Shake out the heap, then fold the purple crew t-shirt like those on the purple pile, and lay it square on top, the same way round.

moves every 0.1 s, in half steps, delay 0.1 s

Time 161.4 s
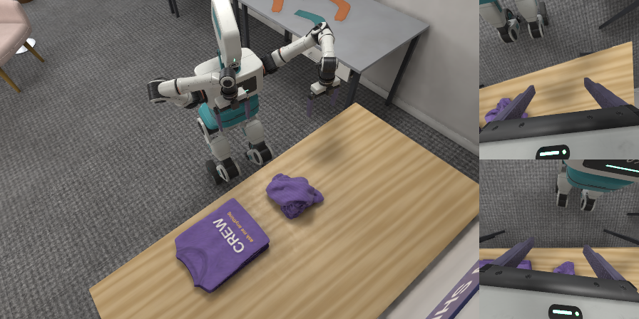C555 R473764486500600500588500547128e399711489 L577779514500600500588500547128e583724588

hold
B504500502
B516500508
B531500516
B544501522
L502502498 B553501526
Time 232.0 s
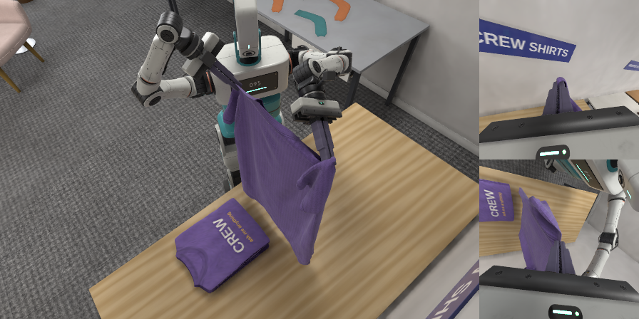C555 R487665434559581500564453561002e408673447 L544664356512532406414455474003e574677473

R525550521501500506500 L527552519506500501500
R530546526503498507500 L534548525506498501500
R534544527505498505500 L538544528506498499500
R536544527503498505500 L536546525507498497500
R534544527503498505500e507504493 L536546525507498497500
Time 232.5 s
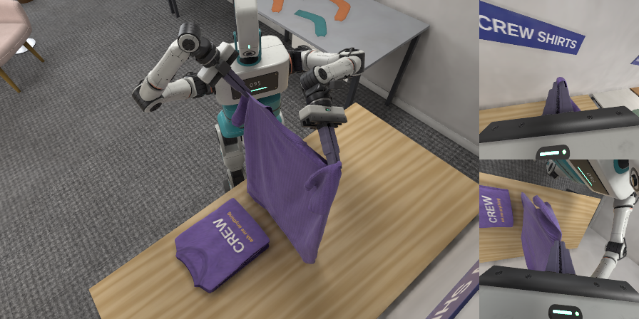C555 R496679441554584502567456560002e408677443 L552678362513537408414457471003e588682477

R534544527503500505500 L538546528505498497500
R535542529503500505500 L538544528505496497500
R536542527503498505500 L538544528507496497500
R534542527503498505500 L538544528507498497500
R534544527503500505500 L539544528505498497500
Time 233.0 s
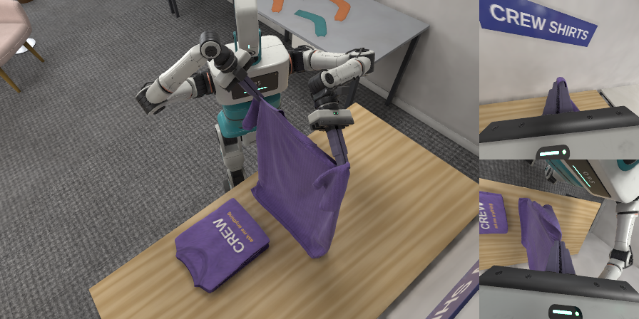C555 R504690447550586505568457560002e411678441 L561689369516540410414461467003e597686481

R535542529503500505500 L539544528505496497500
R535542529504498503500 L538544528505496497500
R534542527504498503500 L536544527505498497500e530512526
R534544527504498503500 L536544527505498497500
R536544527504500503500 L538542528
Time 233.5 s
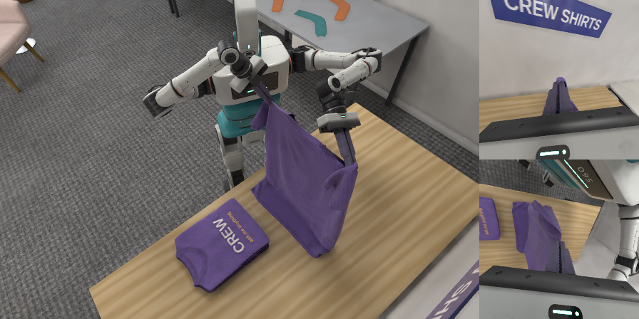C555 R514702455547588508569458559002e417679439 L571701376519543412414465464003e607691488

R536542527504500503500 L538544526503496496500
R534542527504498503500 L536544525503496496500
R534542527506498503500 L536542525503498496500
R535542529 L538542528503498496500
R535544529504500503500 L538544528505496497500
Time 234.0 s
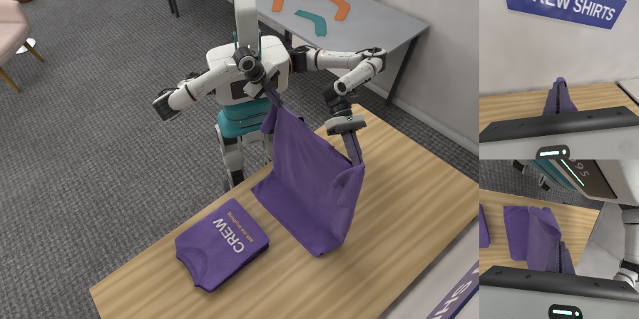C555 R524715463544589512570458558002e427682435 L582714384522545414413468461003e616698498

R534544527504500503500 L536544527
R532542524504498503500 L534542525503498496500
R526534521504498503500 L529536520e515510527
R519522516 L522524514502498498500e509504518
R509510508 L511510508
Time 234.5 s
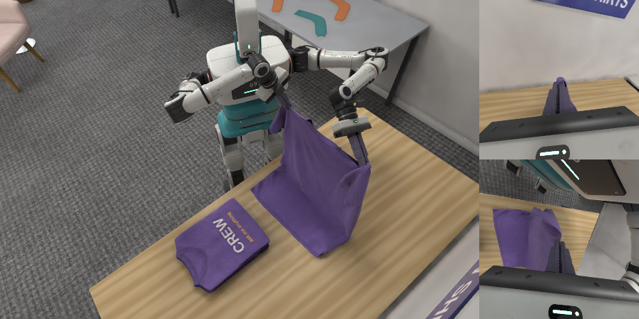C555 R532725469542590515570458558002e435683434 L590724390525546415413471459003e620702504

hold
R500500502
hold
R500500500
hold
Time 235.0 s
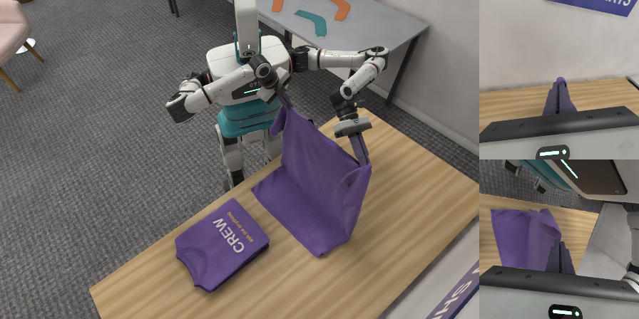C555 R533726470542590515570458558002e436683434 L590724391525547415414471459003e621703505

hold
hold
hold
hold
hold
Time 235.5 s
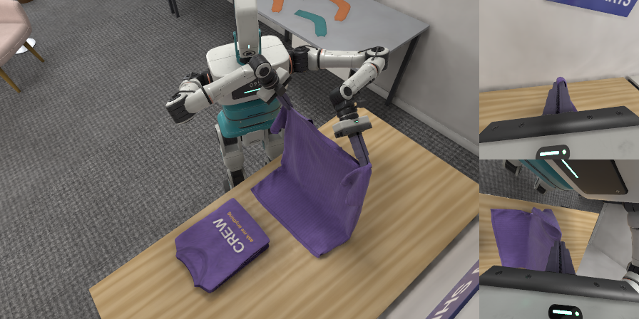C555 R533726469542590515570458558002e436683434 L590724391525547415414471459003e621703505

hold
hold
hold
hold
hold
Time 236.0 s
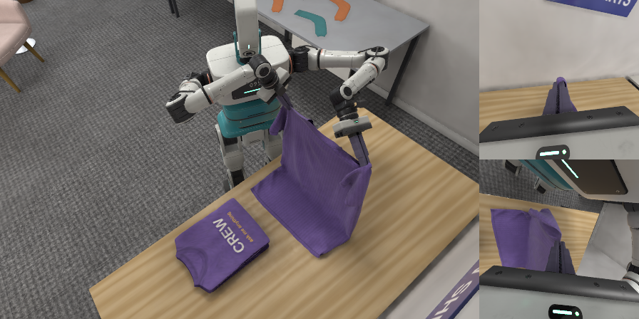C555 R533726469542590515570458558002e436683434 L590724391525547415414471459003e621703505

hold
hold
hold
hold
hold
